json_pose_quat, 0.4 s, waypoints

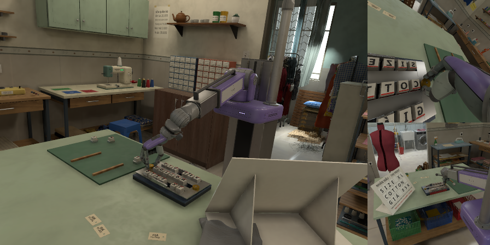R 744 80 47, 1 1 -100, 85 -52 0, 16, tips 14 31 121, 24 62 123, 9 64 123, -8 28 67, -16 31 58. Base. Camera 1354 862 518, -68 -68 -27, -72 69 8
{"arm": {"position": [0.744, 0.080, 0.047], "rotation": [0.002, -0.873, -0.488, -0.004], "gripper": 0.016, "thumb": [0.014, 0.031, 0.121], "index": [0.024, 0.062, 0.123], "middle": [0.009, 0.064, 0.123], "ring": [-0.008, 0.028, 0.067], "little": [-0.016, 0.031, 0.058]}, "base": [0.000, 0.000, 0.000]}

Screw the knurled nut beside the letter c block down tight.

{"arm": {"position": [0.743, 0.079, 0.045], "rotation": [-0.003, -0.905, -0.424, -0.001], "gripper": 0.002, "thumb": [0.021, 0.066, 0.103], "index": [0.020, 0.045, 0.117], "middle": [0.005, 0.044, 0.113], "ring": [-0.008, 0.029, 0.064]}}
